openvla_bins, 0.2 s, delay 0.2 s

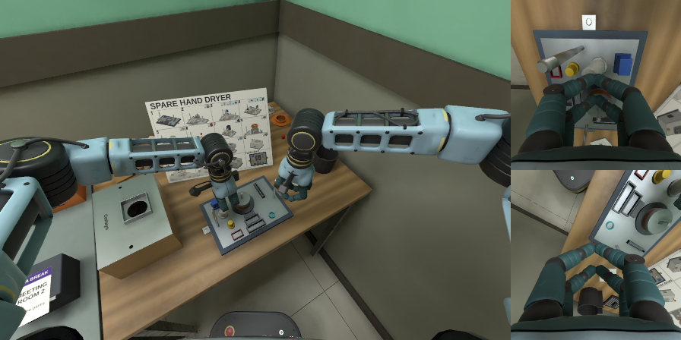R 101 61 570, 0 63 78, -86 -39 32, 0, tips 19 -8 130, 19 5 131, -19 6 130, -19 -7 130. L -91 104 642, 1 68 74, -50 -64 59, 0, tips 18 2 130, 19 -7 129, -19 -5 131, -19 5 130. Base. Camera 1462, 0 -63 -77

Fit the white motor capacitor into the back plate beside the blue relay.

128 128 128 128 128 128 1 128 128 128 128 128 128 128 128 128 128 128 128 128 123 122 128 128 128 0 128 128 128 128 128 128 128 128 128 128 128 128 128 128 128
